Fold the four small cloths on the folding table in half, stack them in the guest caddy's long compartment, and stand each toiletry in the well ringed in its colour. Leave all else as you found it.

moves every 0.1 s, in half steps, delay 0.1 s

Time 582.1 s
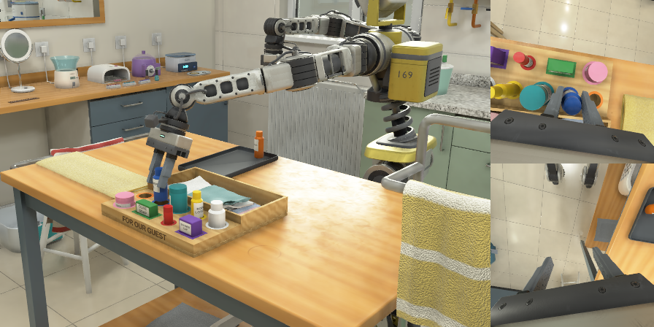C517 R524590761500600499471499404075e581536806 L446613576471592473431500572033e532549605

L502506501
L500506500
hold
hold
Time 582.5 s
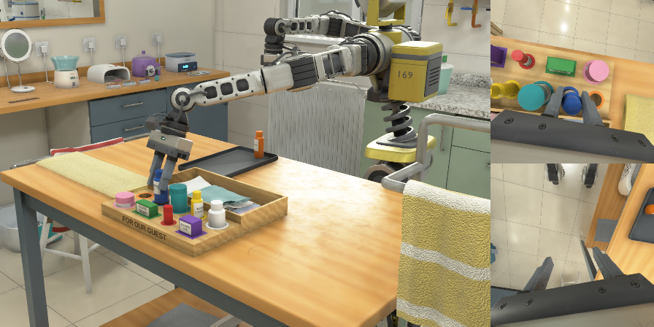C517 R524590761500600499471499404075e581536806 L446615576471592473431500572033e532550605

hold
L502500500
L502502500
L500506498
L500508498
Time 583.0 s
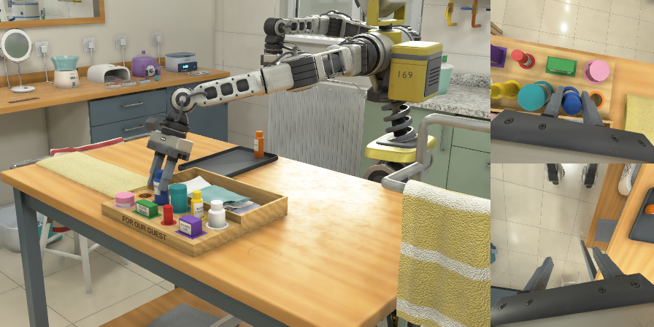C517 R524590761500600499471499404075e581536806 L447615576471592473431500572033e532550605

L500506500
L500504502
hold
L500502500
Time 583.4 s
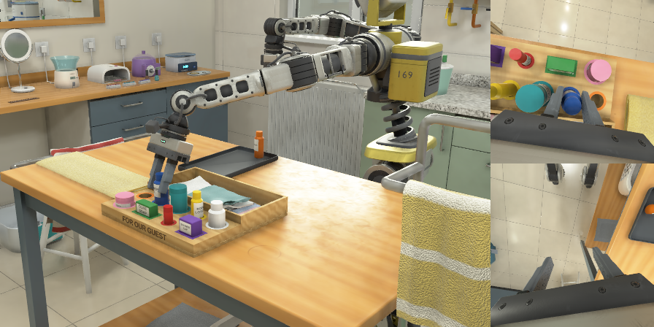C517 R524590761500600499471499404075e581536806 L447617576471592472431500572033e531550605

hold
hold
L500504500
L500508500
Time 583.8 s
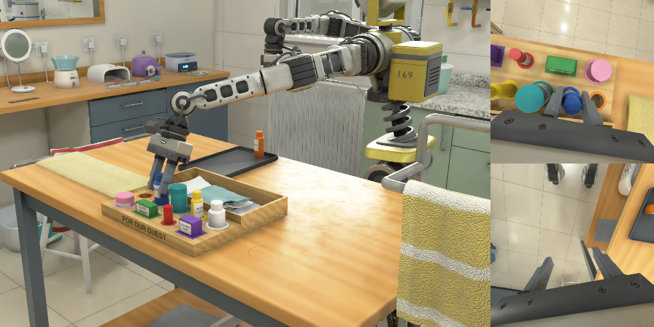C517 R524590761500600499471499404075e581536806 L447617576471592473431500572033e531550606

L500510500
L500510500
L500510500
L500508500
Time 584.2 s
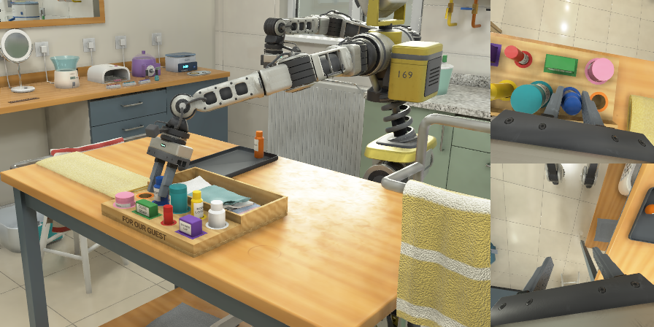C517 R524590761500600499471499404075e581536806 L446619576471592473431500572033e530550606

L500506500
L500504500
hold
L500502500
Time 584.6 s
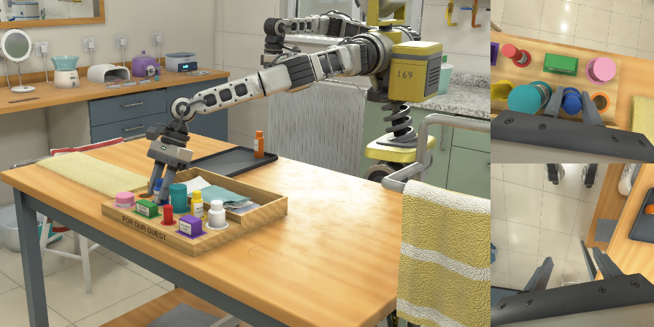C517 R524590761500600499471499404075e581536806 L446621576471592472431500572033e530550606

hold
hold
hold
L500500500500500500510
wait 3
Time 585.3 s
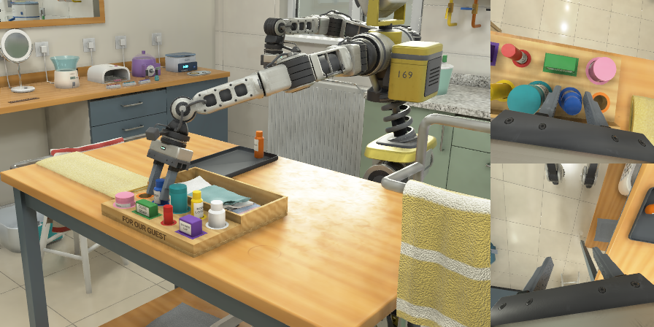C517 R524590761500600499471499404075e581536806 L446621576471592472431500572043e530550606

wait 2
L500490502
L505476505
L514458513
L524446523e541498476
